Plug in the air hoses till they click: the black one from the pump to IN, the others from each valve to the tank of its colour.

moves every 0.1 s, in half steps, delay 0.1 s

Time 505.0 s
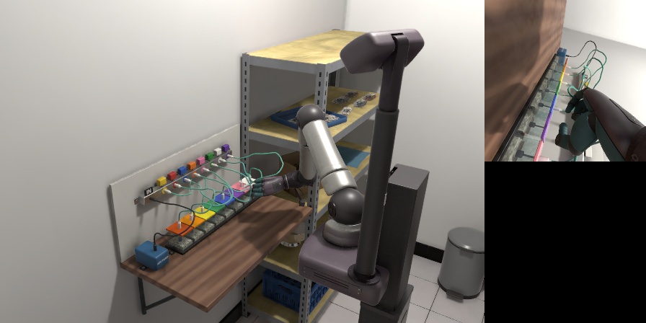C524 R511716660424540551440486422012t518528607i517566608m506544574r490540566l478539560e558619615

hold
hold
hold
R509504491
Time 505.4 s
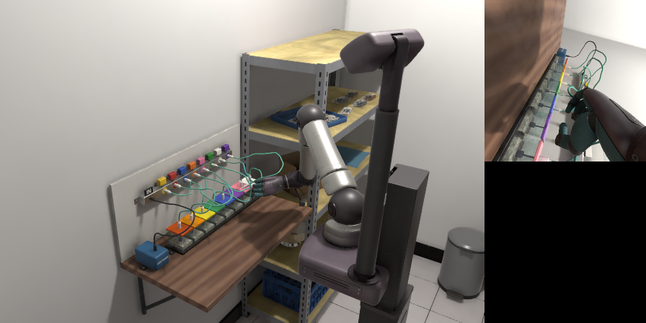C524 R511716660424540551440486422012t518528607i517566608m506544574r490540566l478539560e558619615

R519508486
R531516478
R541520472
R546520466
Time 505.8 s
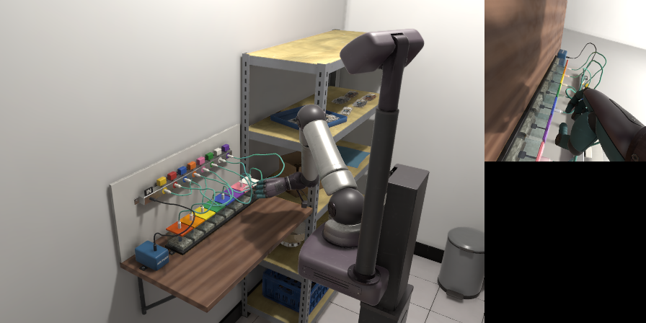C524 R513718658424540551440486422012t518528607i517566608m506544574r490540566l478539560e559619616

R554518461
R558514457
R565510454
R569506451
